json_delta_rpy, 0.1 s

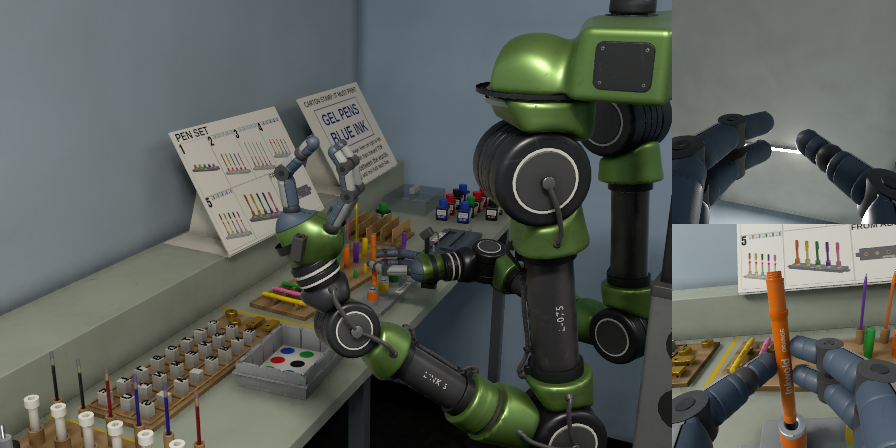R 560 -217 963, 99 15 -5, 15 -99 0, 8, tips 0 -13 145, 12 12 147, -12 12 147. L 276 387 1348, -22 2 97, 95 23 21, 16, tips 0 17 145, 12 -16 146, -12 -16 147. Base. Camera -247 1141 1545, 53 -79 -30, -83 -56 0

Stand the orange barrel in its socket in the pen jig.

{"right": {"position": {"x": 1.0, "y": -0.5, "z": -0.8}, "rotation": {"roll": 0.2, "pitch": -0.4, "yaw": 0.1}, "grip": 0.00}}
